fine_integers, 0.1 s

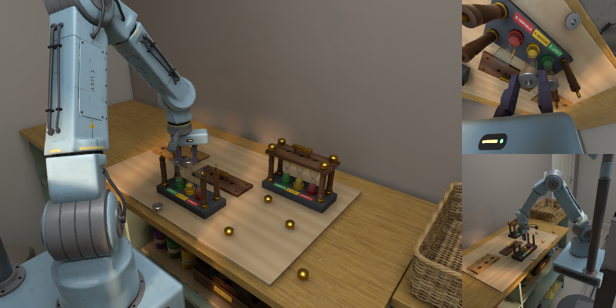R 434 169 151, 0 0 -100, -77 64 0, 31. Base. Camera -135 -514 614, 67 59 -45, 65 -76 -1
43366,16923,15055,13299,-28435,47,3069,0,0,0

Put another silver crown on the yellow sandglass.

43363,16922,14055,13306,-28455,57,6,0,-25,0
